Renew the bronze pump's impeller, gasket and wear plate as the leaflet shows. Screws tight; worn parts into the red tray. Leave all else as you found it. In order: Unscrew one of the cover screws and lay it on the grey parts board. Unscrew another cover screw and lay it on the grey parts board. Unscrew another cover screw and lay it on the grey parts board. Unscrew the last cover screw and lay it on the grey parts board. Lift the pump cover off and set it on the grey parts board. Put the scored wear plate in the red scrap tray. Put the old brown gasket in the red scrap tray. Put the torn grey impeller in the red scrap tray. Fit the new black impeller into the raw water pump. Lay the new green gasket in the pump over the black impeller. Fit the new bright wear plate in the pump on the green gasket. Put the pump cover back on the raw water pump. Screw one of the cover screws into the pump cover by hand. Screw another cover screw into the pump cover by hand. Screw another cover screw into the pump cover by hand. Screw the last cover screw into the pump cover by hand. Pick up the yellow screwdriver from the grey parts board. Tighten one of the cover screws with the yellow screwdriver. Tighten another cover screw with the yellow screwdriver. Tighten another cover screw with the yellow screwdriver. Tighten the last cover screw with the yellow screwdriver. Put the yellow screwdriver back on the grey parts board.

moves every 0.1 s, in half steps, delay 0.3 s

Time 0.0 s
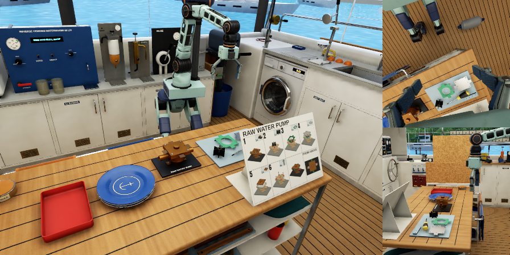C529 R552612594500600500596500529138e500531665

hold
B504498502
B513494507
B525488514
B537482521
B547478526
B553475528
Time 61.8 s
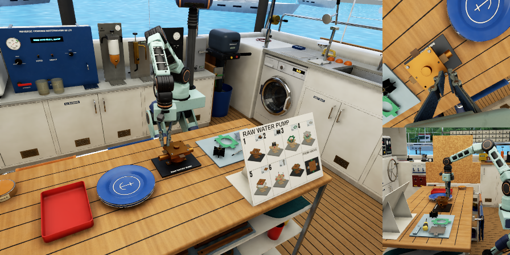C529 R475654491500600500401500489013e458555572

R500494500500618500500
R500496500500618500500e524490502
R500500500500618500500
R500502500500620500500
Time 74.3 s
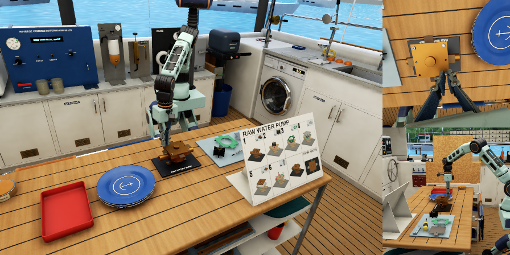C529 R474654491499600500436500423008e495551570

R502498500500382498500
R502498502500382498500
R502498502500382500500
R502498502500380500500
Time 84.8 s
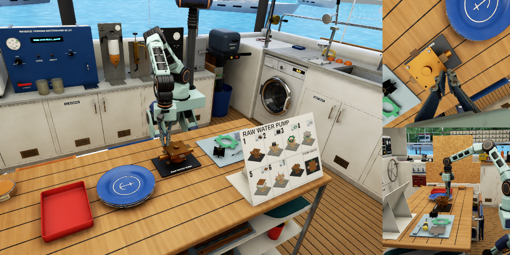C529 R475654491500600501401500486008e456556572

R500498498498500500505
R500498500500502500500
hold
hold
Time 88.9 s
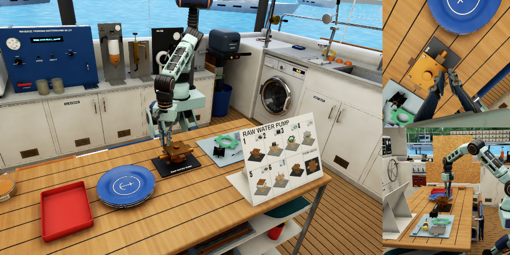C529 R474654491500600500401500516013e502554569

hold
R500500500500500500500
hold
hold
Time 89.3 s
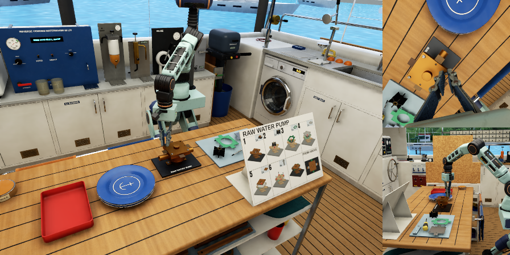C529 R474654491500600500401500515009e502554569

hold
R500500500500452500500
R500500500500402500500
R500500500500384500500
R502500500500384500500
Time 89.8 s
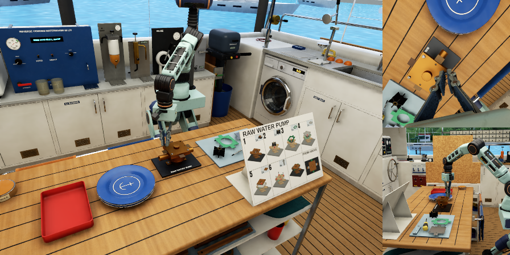C529 R474654491500600500401500512008e501553569

R502498500500382500500
R502498500500384500500
R502498500500382500500
R502498500500382498500
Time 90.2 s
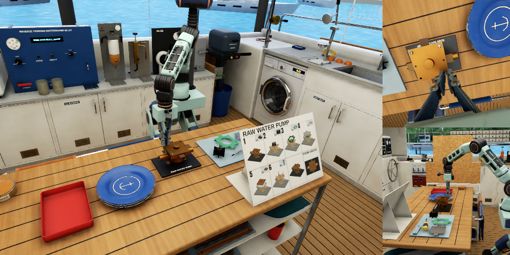C529 R474654491499600500426500433008e495551570

R502498500500384498500
R502498500500384500500e466496504
R502498502500382500500
R502498502500382500500
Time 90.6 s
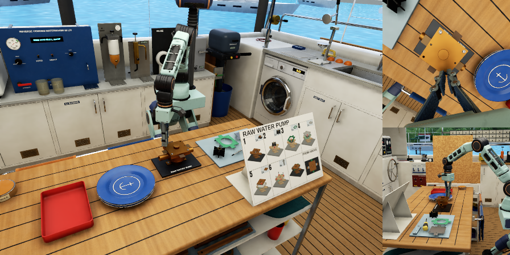C529 R474654491500600500505500400008e489550571

R502498502502384500500
R502498502502384500500
R502498502502384500500
R500498502500382500500
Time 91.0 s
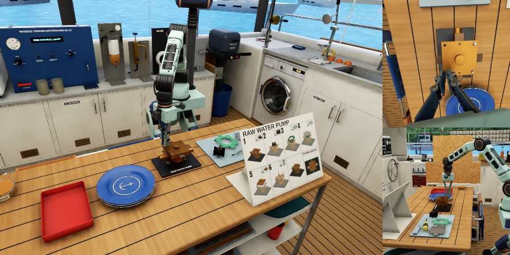C529 R474654491499600499580500440008e483550572

R500498502500384500500
R500496502500384500500
R500496502502384500500
R500496502500382502500
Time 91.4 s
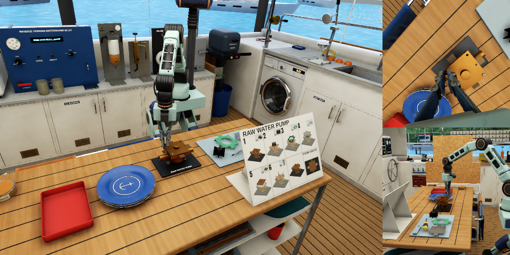C529 R475654491500600499597500523008e477550572

R498496502500384502500e466504502
R498496502500384500500
R498496502500382500500
R498496500500382500500
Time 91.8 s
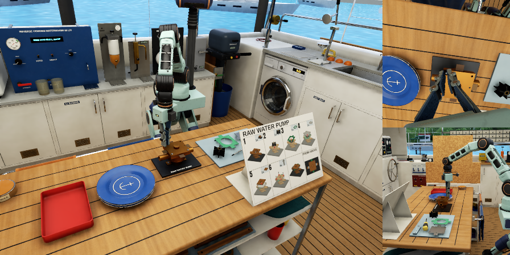C529 R475654491499600500545501590008e471551572

R498496500500382500500
R498496500500384500500
R498500500500384502500
R500500500500384502500
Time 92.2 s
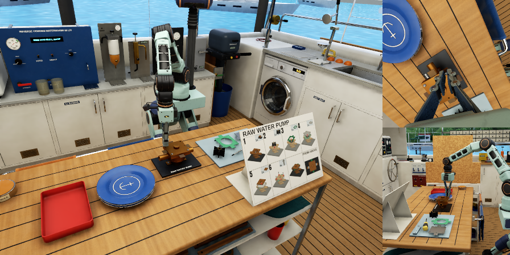C529 R475654491500600500459500591008e464552572

R500500500500384500500
R500500500500392500500
R500498500500432500500
R500496500
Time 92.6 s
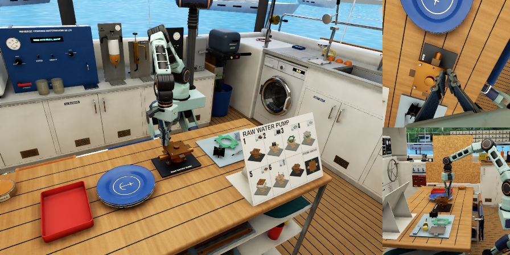C529 R475653491499600500404499527008e458555572

hold
R500498500500500500500
R500500500
hold
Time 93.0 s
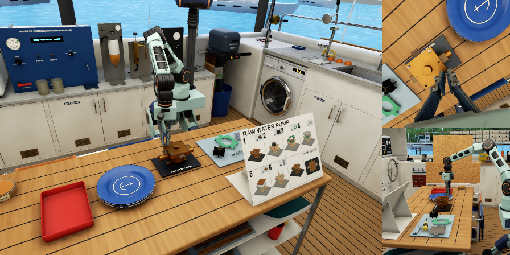C529 R475653491500600500401500486008e456555572

R500498500
R500490500
R500478500
R502464502500502500500
R510458503500510500500
R537470508500536500500
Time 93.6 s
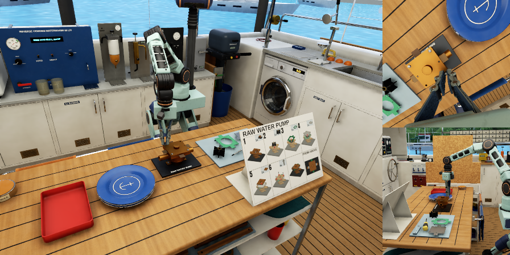C529 R475651491500600500401500486008e457555573

R565488514500564498500
R588500520502586500500
R600502524502598500500
R604502523500602500500e558482504
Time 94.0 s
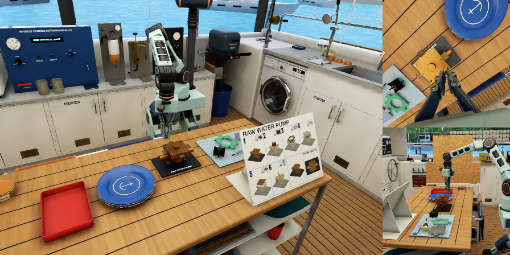C529 R480644492500600500400500505008e462551575

R604502525500604498500e557486506
R604502525500604498500e559488506
R604502525500604500500
R602500523500604500500
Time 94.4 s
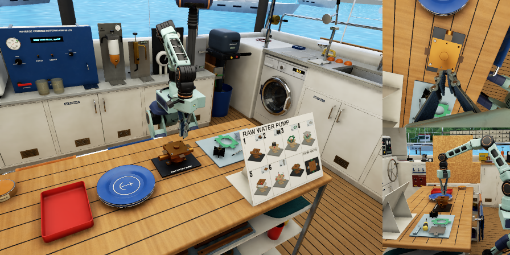C529 R501645497499600500429500570008e475547576

R602502523500604498500
R600502524500604498500
R602502523500604498500
R604500525500604498500
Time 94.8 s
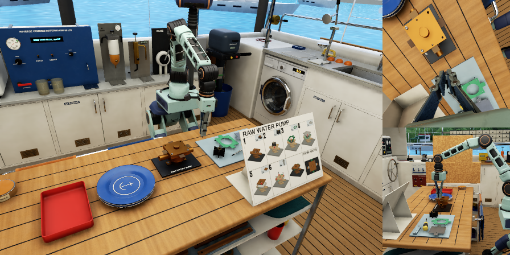C529 R523645502499600500499500600008e489546577

R602502525500604498500
R602502523500604498500
R602502523502604498500
R602502525502606498500
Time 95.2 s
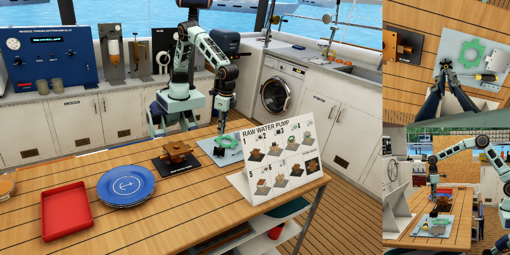C529 R545645508500600500569500572008e503547578

R602502525500606500500
R604502525500606500500
R602504525500602498500
R600508524500602498500
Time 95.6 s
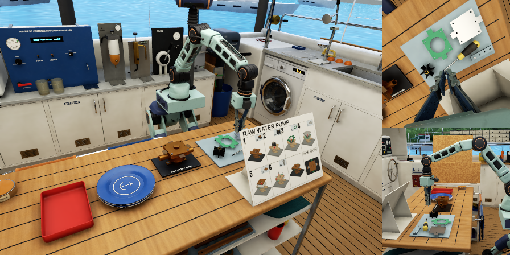C529 R567646513500600501600500501008e517551579

R594514522500598498500e562540504
R575540517500576500500e552542499
R547564511500550500500
R524572504500528498500
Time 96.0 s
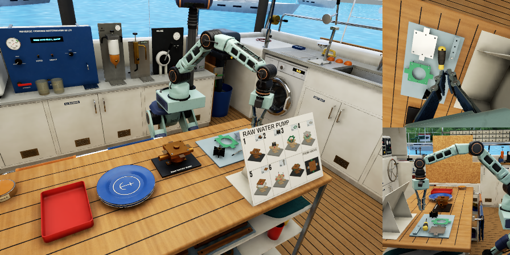C529 R589647518500600500573500432008e532559580

R510566503
R502558500498502498500
R500550500
R498528500
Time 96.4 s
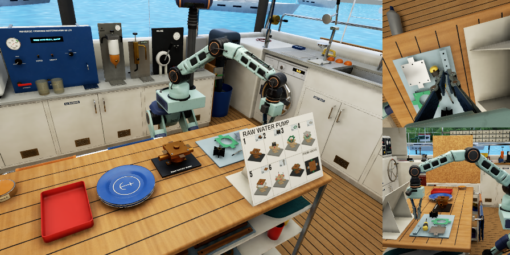C529 R599660520500600500547501412008e539566579

hold
R500500500
hold
hold
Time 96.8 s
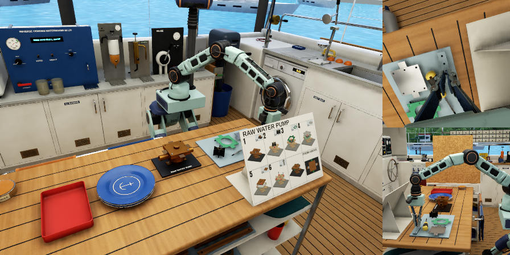C529 R599668520500600500547500412008e540567578

R498504498
R498506498
R498508498
R500506500
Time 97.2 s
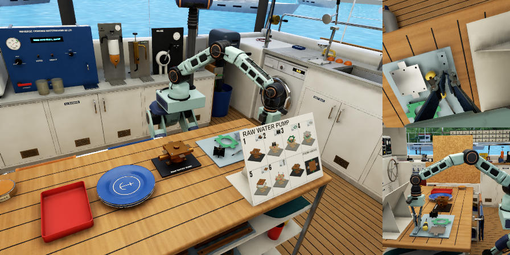C529 R599669520500600500547499412008e540568578

R502504500
R502504502
R500504502
R500506500
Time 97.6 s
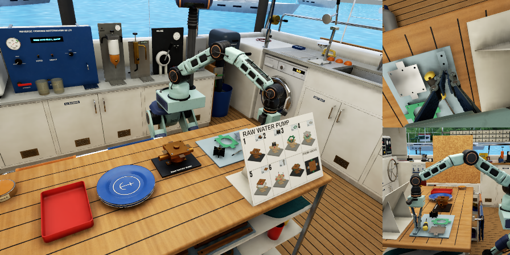C529 R599670520500600500547499412008e540568578

R500508498
R500510500
hold
hold
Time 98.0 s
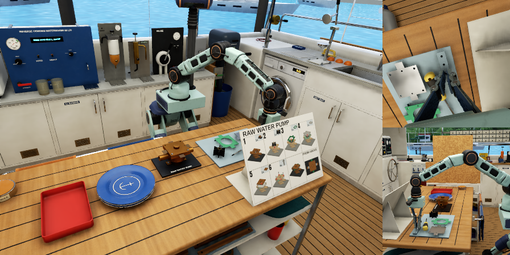C529 R599671520500600500547500412008e540569578

R500502500
hold
R500502500502502502510
R500502500500502502508
R500502500500500500500
hold
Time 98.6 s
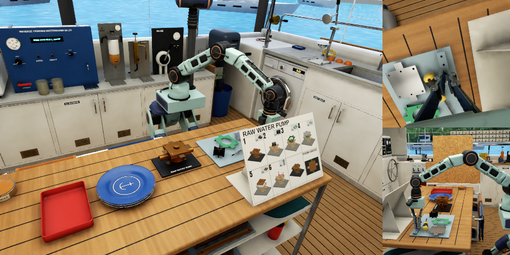C529 R599672520500600500547500412008e541569577

R500498500
R500488500
R500472500
R500444498
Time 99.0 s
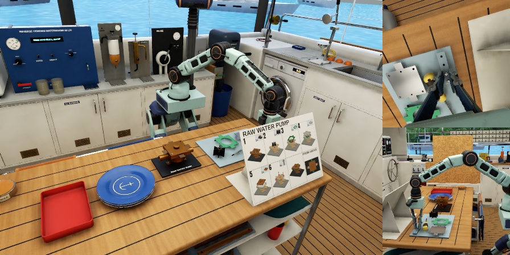C529 R599672520500600500546500411016e541569577

R494424496500504500500
R459426485500522500500
R424440469500542500500
R395462457500558500500
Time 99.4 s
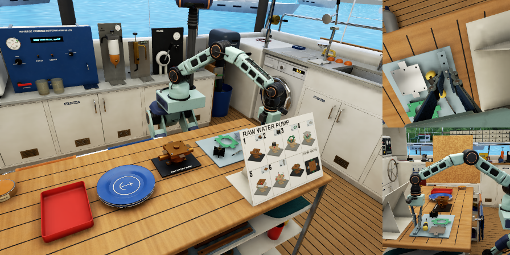C529 R599663520500600500546500411016e539565579

R385484453502564500500
R381494452502566500500
R381494452500566502500
R383492454500566502500
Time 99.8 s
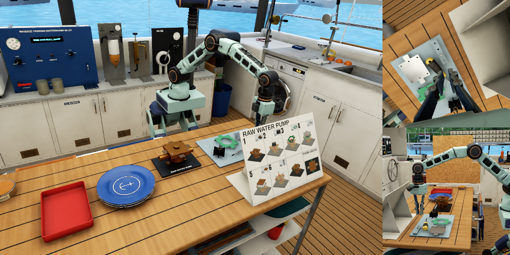C529 R581652513500600499514499401016e529556581

R383494452500566500500
R380494450500566500500
R381494452500566502500e465498478
R381494452500566502500
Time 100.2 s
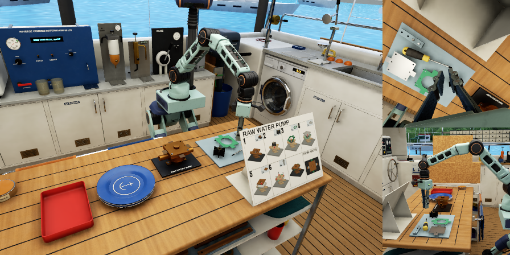C529 R555651503500600500464500407016e521553579

R381494452500566500500
R383494454500566500500
R381492452500566502500
R378492450500566502500
